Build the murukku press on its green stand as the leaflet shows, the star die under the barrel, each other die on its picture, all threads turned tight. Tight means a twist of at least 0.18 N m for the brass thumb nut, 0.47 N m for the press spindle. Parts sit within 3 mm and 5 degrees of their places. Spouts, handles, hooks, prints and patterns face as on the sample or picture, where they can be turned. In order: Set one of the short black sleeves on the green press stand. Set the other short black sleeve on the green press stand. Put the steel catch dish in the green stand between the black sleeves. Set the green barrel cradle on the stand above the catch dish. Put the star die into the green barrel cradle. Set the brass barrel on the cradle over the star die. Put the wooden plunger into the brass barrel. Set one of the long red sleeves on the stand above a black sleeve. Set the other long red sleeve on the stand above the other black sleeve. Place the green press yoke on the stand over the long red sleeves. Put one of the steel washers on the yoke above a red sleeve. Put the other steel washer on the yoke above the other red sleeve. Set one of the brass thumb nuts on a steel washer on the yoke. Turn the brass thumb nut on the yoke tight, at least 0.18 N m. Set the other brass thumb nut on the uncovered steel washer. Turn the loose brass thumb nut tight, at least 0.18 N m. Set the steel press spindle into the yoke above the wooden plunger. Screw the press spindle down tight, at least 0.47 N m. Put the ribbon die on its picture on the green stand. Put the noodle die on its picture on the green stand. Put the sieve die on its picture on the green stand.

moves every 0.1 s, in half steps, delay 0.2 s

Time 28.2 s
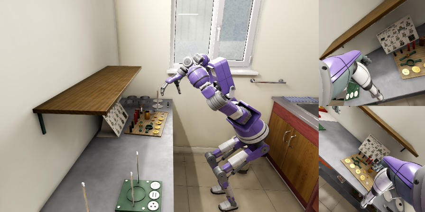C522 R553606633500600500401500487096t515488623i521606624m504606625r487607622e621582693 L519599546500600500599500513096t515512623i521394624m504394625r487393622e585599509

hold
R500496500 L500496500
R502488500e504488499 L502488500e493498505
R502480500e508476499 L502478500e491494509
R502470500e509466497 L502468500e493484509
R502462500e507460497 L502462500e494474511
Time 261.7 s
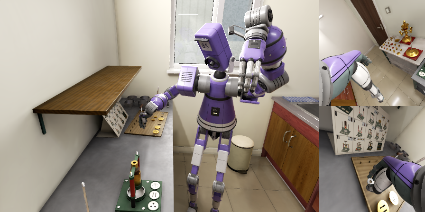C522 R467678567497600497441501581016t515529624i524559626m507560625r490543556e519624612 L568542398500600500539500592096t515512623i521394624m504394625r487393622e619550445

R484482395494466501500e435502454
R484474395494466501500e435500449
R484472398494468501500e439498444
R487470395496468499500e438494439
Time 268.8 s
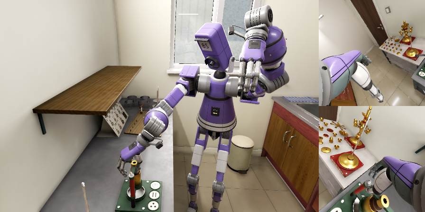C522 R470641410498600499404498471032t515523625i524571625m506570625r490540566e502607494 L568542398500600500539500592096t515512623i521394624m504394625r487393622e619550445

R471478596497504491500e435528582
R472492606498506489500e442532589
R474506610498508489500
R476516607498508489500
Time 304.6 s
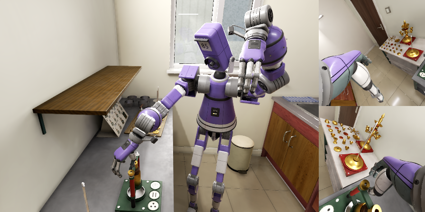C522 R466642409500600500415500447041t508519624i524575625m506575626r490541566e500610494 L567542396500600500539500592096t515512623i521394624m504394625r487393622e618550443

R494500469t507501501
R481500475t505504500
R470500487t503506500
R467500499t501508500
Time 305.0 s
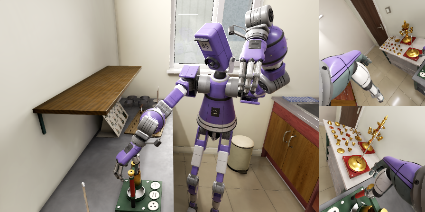C522 R467642402500600500415500447048t517511625i524575625m506575626r490541566e505604488 L567542396500600500539500592096t515512623i521394624m504394625r487393622e619550443

R470500516t498509499
R477500528t494508499
R487502534t491504499
R504502537t489497500
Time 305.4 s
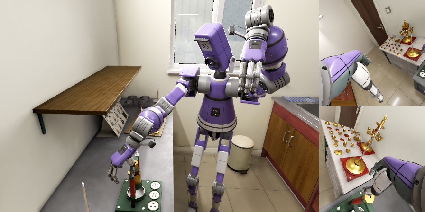C522 R462642402500600499415500447038t525521624i524575625m506575626r490541566e503604489 L567542396500600500539500592096t515512623i521394624m504394625r487393622e619550443

R522504529t491493501e479530532
R532504514t494490501
R534504499t498489501
R531502487t501490501
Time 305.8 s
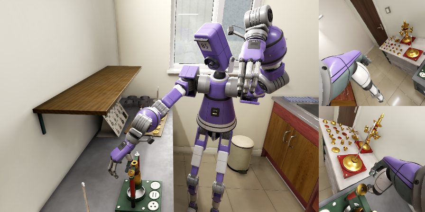C522 R464642409499600500415499447035t510525623i524575625m506575626r490541566e499609495 L567542396500600500539500592096t515512623i521394624m504394625r487393622e618550443

R521500476t505493502
R510500468t507497501
R496500471t507501501
R481500478t506505500
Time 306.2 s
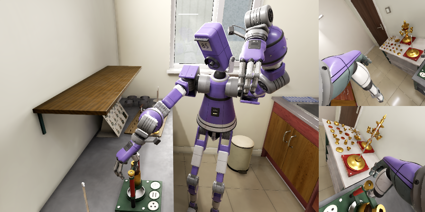C522 R468642406500600500415500447047t509512624i524575625m506575626r490541566e503607491 L567542396500600500539500592096t515512623i521394624m504394625r487393622e619550443

R470500487t504507500
R467500499t501509500
R470502516t498510499
R474502528t494508499
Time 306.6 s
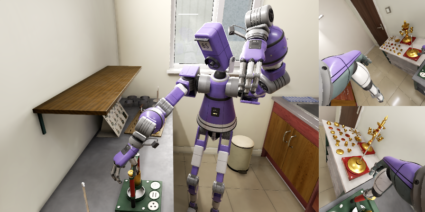C522 R464642401500600500415500447046t522514625i524575625m506575626r490541566e505601487 L567542396500600500539500592096t515512623i521394624m504394625r487393622e619550443

R485502536t491505499
R502502537t489498500
R522504529t491493501
R532502517t493490501
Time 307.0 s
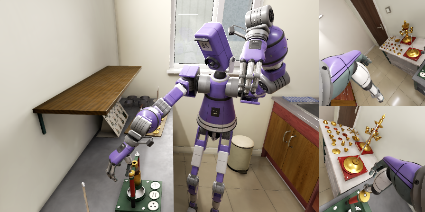C522 R461642406499600500415499448031t519528623i524575625m506575626r490541566e500607493 L567542396500600500539500592096t515512623i521394624m504394625r487393622e618550443

R534502499t497489502
R529502488t501490501
R521502490t505493501
Rt507497501
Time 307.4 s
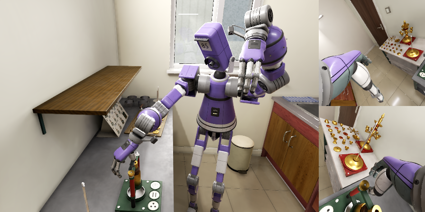C522 R466642408499600500415499447040t507519624i524575625m506575626r490541566e500610494 L567542396500600500539500592096t515512623i521394624m504394625r487393622e619550443

R501500498t506499501
Rt504502500
Rt502504500
R501502498t501505499
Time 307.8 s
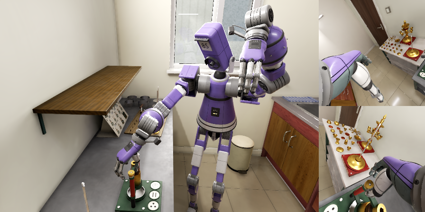C522 R468643407500600500415500447045t515515625i524575625m506575626r490541566e501610494 L567542396500600500539500592096t515512623i521394624m504394625r487393622e619550443

R502504487
R501504474t500505499
R493504471
R479502474t501508500
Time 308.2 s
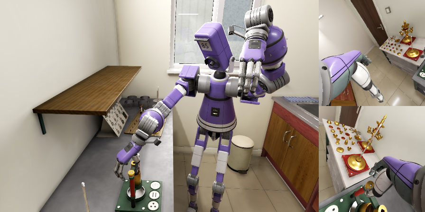C522 R468643404500600500415500447046t514514624i524575625m506575626r490541566e503608491 L567542396500600500539500592096t515512623i521394624m504394625r487393622e619550443

R468500486t501509500
R462500499t499509499
R461502515
R464502529t495503500
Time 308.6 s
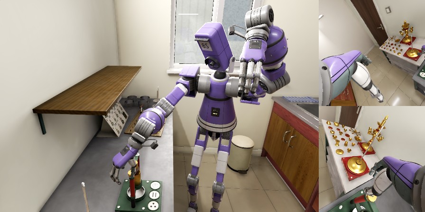C522 R463643401500600500415500447038t519521624i524575625m506575626r490541566e506601487 L567542396500600500539500592096t515512623i521394624m504394625r487393622e619550443

R481504543t495500500
R503500545t498496501
R528500533t500495500
R544500510
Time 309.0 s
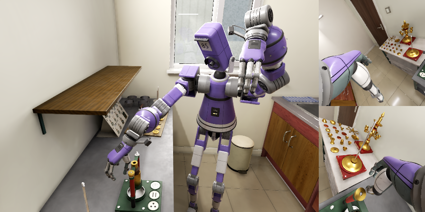C522 R460643410499600500415499447038t514522624i524575625m506575626r490541566e499608495 L567542396500600500539500592096t515512623i521394624m504394625r487393622e619550443

R541500489t501498500
R530500477
R516500480
Rt504502500
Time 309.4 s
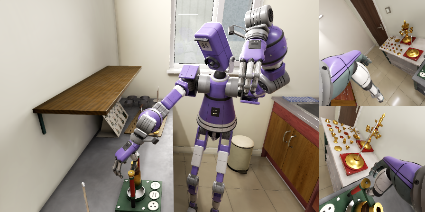C522 R468643408500600500415500447043t512516624i524575625m506575626r490541566e500611495 L567542396500600500539500592096t515512623i521394624m504394625r487393622e619550443

hold
Rt504504500
Rt504504500
R500498493t504505500
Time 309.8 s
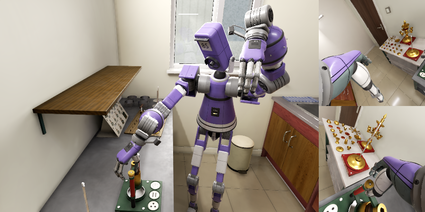C522 R468643408500600500415500447044t514516624i524575625m506575626r490541566e501611494 L567542396500600500539500592096t515512623i521394624m504394625r487393622e619550443

R502500482t504506500
R500500471
R490500469t503508499
R477498477t501508499
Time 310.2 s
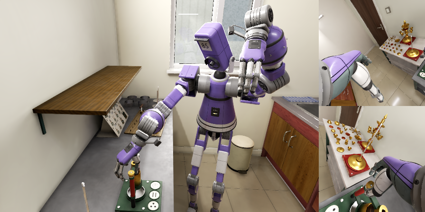C522 R468643403500600500415500447043t517516625i524575625m506575626r490541566e503608491 L567542396500600500539500592096t515512623i521394624m504394625r487393622e619550443

R468500490
R464500503t498505500
R464500517t496503500
R468500529t495500500
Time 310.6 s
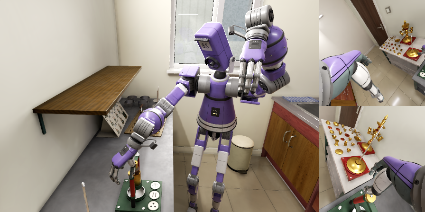C522 R463643401500600500415500447037t520523624i524575625m506575626r490541566e505601487 L567542396500600500539500592096t515512623i521394624m504394625r487393622e619550443

R487502542t496497500e458538544
R509500544t498495500
R533502530
R544500506t500497500
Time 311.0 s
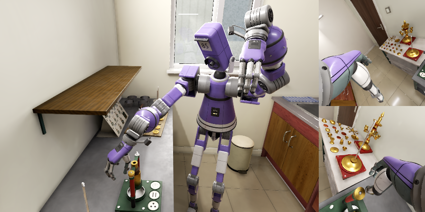C522 R459643409499600500415499447038t515522624i524575625m506575626r490541566e498608495 L567542396500600500539500592096t515512623i521394624m504394625r487393622e619550443

R540500483
R528500476
R514500483
Rt504502500
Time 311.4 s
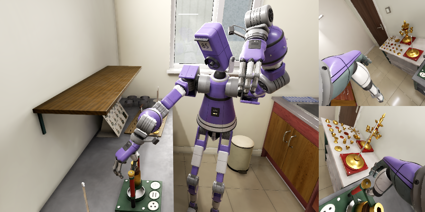C522 R467643408500600500415500447043t512517624i524575625m506575626r490541566e500610495 L567542396500600500539500592096t515512623i521394624m504394625r487393622e619550443

Rt504503500
Rt504504500
Rt504505500
R500500493t504505500
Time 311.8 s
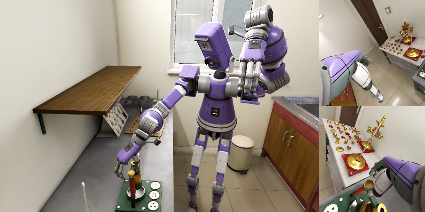C522 R468643407500600500415500447044t514516624i524575625m506575626r490541566e501610494 L567542396500600500539500592096t515512623i521394624m504394625r487393622e619550443

R502500479t504506500
R497500472
R486500471t503508500
R476500479t501507500
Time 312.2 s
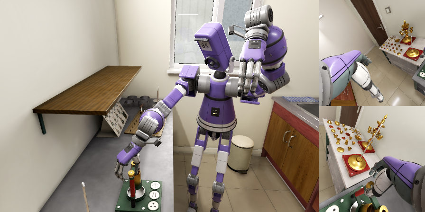C522 R468643403500600500415500447043t518517625i524575625m506575626r490541566e503607491 L567542396500600500539500592096t515512623i521394624m504394625r487393622e619550443

R468500490t499506499
R463500504t497505499
R463500519t496503499
R470502533t495500500
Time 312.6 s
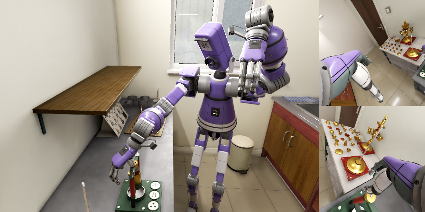C522 R461643402500600500415500447036t519524624i524575625m506575626r490541566e505601487 L567542396500600500539500592096t515512623i521394624m504394625r487393622e619550443

R490500544t497496500
R514500541t499495500
R538500523
R545500501
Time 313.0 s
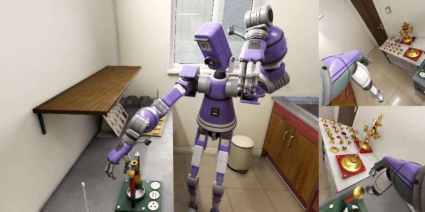C522 R461643410499600500415499447040t515520624i524575625m506575626r490541566e498609495 L567542396500600500539500592096t515512623i521394624m504394625r487393622e619550443

R538500482
R526502476
Rt503500501
Rt504502501
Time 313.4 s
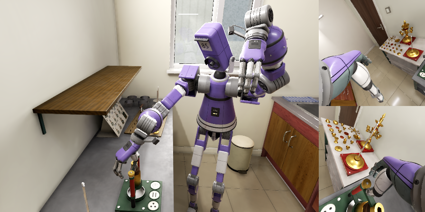C522 R468643408500600500415500447043t512517624i524575625m506575626r490541566e501611494 L567542396500600500539500592096t515512623i521394624m504394625r487393622e619550443

R499500497t504503500
Rt504504500
R501500491t504505500
R503500481t504506500
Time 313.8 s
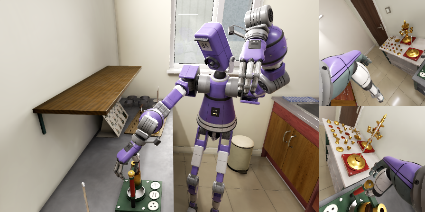C522 R468643407500600500415500447044t514516625i524575625m506575626r490541566e501610494 L567542396500600500539500592096t515512623i521394624m504394625r487393622e619550443

R499500473
R486500471t503508499
R476500479t501508499
R468500490
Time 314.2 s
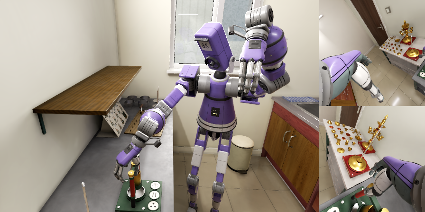C522 R467643402500600500415500447043t519516625i524575625m506575626r490541566e504606489 L567542396500600500539500592096t515512623i521394624m504394625r487393622e619550443

R462500503t497507499
R461500519t496503499
R470502533t496500500
R492502545t498496500
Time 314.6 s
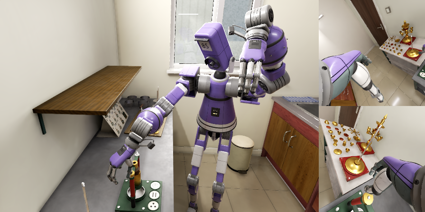C522 R459643404500600500415500447036t517524624i524575625m506575626r490541566e504601488 L567542396500600500539500592096t515512623i521394624m504394625r487393622e619550443

R515500542t499495501
R536500522e484530528
R543500500
R538500482
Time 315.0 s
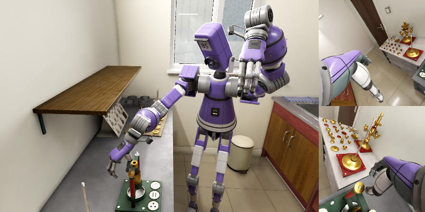C522 R463643410499600500415499447041t515519625i524575625m506575626r490541566e498611497 L567542396500600500539500592096t515512623i521394624m504394625r487393622e619550443

R524500478
R514500483
Rt508500500
Rt510500500
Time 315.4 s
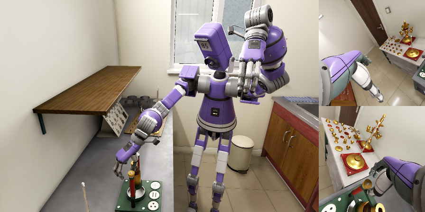C522 R467644408499600500415500447041t508518624i524575625m506575626r490541566e500610494 L567542397500600500539500592096t515512623i521394624m504394625r487393622e618550443

Rt512500500
Rt513501501
R512498496t508503500i500499500m500498499
R522498503t506511499i499496499m500495498r500500498
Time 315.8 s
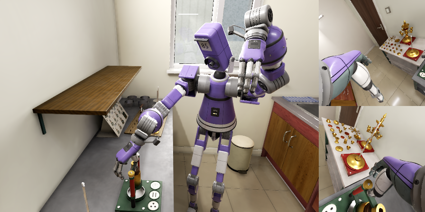C522 R467644408500600500415500447042t510517624i524575625m506575626r490541566e500610494 L567542397500600500539500592096t515512623i521394624m504394625r487393622e618550443

R521498505500484500500t504518497i499492499m500492498r500500497
R508500506500452500500t501519496i499491498m500491498r500500497
R499500504500432500500t499493502i501503501m500503502r500500502
R496500502500424500500t499488502m501506502
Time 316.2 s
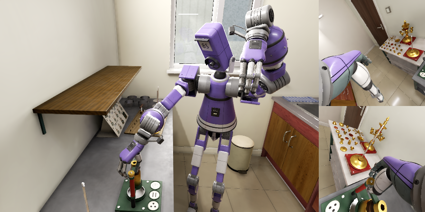C522 R471643409500600500425500434022t516530622i523567624m506568623r490541563e498613498 L567542396500600500539500592096t515512623i521394624m504394625r487393622e619550443

R496500499501424498500t498487502m501506502
R498500499501424498500t499496500i500502500m500502500
R498498499498442499500t500501500
R498504499498474499500
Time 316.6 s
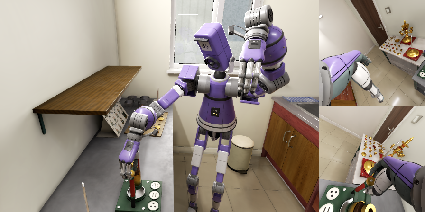C522 R471643409500600501479501402040t515519625i524573625m506574626r490541566e493612503 L567542396500600500539500592096t515512623i521394624m504394625r487393622e619550443

R500506500
hold
hold
hold
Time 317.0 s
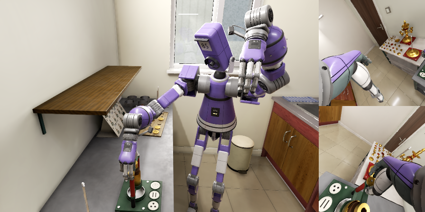C522 R471644409500600500485500401038t515520625i524573625m506574625r490541566e492611502 L567542396500600500539500592096t515512623i521394624m504394625r487393622e619550443

Rt500506500i500496500m500495500
hold
Rt500506500i500495500m500495500
Rt500505500i500495500m500495500
Rt500505500i500496500m500495500
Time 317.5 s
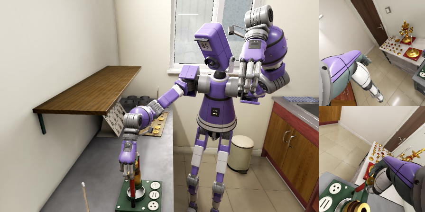C522 R471644409500600500485500401028t515526625i524569625m506569625r490541566e492611502 L567542396500600500539500592096t515512623i521394624m504394625r487393622e619550443

Rt500500499i500495500m500495500
Ri500495500m500500499
Rt500503499i499500500m500498499
Rt501518496i499495498m500492497r500500498
Rt503529491i498489496m500486495r500500497
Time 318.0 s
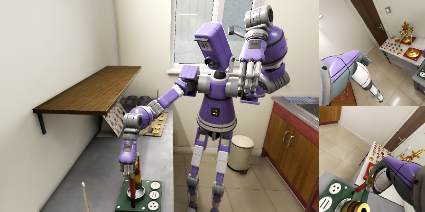C522 R471644409500600500485500401023t515527624i524564626m506566625r490541566e492611502 L567542396500600500539500592096t515512623i521394624m504394625r487393622e619550443

R500500500500514500500t503529490i498487496r500500497
R498500499500540500500m499485494r500500497
R498500499500558500500r500500497
R498500499499564502500t505531487i498486495m499484493r500500497
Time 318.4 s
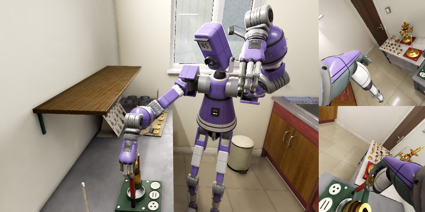C522 R471644409500600500471500404020t514530624i524564625m506565625r490541563e493613503 L567542396500600500539500592096t515512623i521394624m504394625r487393622e619550443

R498500499499564502500t507534485i497484494m499482492r500500497
R497500501500566500500t508538482i497483493m499480491r500501497
R497500501500566500500r500501497
R496500502502566501500t510537483
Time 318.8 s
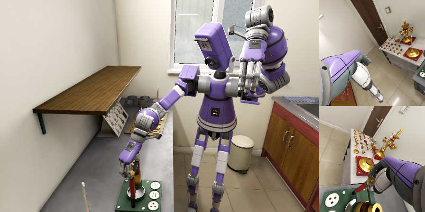C522 R471644409500600500426500433018t510531624i524562625m504565625r490541558e497614499 L567542396500600500539500592096t515512623i521394624m504394625r487393622e619550443

R496498502502566501500t513537483r500501498e532474459
R495498504500568500500
R497498505500552500500
R497498505502524501500t516537482
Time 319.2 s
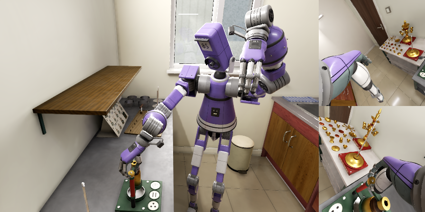C522 R471644408500600499404500473017t507531623i525562624m504565625r490543556e504610491 L567542396500600500539500592096t515512623i521394624m504394625r487393622e619550443

R497498505502508501500
Rt518537482r499501500
hold
Rt510520494i498491497m501489496
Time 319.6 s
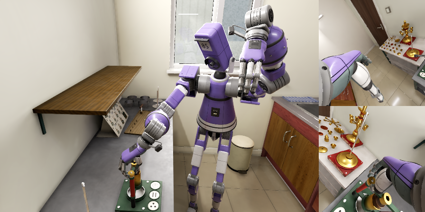C522 R471644408499600499402499479017t507531623i525562624m505565625r489543556e507608488 L567542396500600500539500592096t515512623i521394624m504394625r487393622e619550443

Rt499500500i500499500m500499500r501499500
Rt500499500i500501500m499501500
Rt500499500i500502500m499501500
Rt501499500i500502500m500502500
Rt500498500i500502500m500503500
Rt503491500i500509500m500508500r500499504
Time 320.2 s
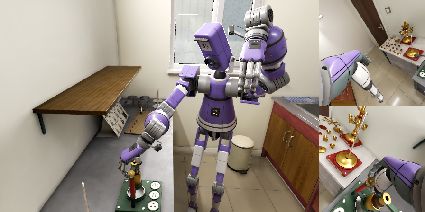C522 R470644409499600500402499480022t507528624i526564625m505567626r490542556e507608488 L567542396500600500539500592096t515512623i521394624m504394625r487393622e618550443

Rt505492500i499509500m501507499r500498506
Rt506495500i498506500m501503499r500498506
Rt505499501m501500500r500499506
hold
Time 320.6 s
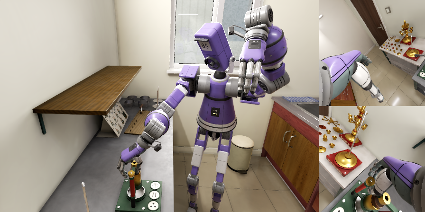C522 R470644409499600500402499480038t512520624i525573625m505574625r490540561e507608488 L567542396500600500539500592096t515512623i521394624m504394625r487393622e619550443

Rt502500500
Rr500500501
hold
hold
R500488500
